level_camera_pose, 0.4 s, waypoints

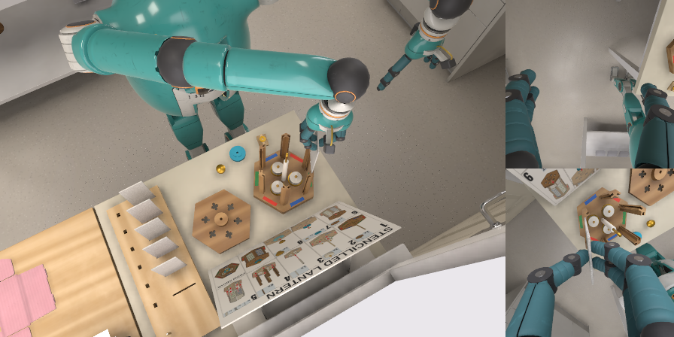R 124 751 356, -7 100 0, -100 -7 5, 0, tips 0 -8 145, 12 7 146, -12 8 146. L 362 778 555, 0 100 0, -88 0 -47, 126, tips 0 75 145, 12 -74 147, -12 -74 147. Base. Camera 1885, -3 93 36, 100 3 0
R531688339493600500400493505000t500500500i500500500m500500500 L590695389500600500412500453126t500500500i500500500m500500500 B500500500

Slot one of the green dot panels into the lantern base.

R531707339493600500400493506001t500507497i500494498m500494498
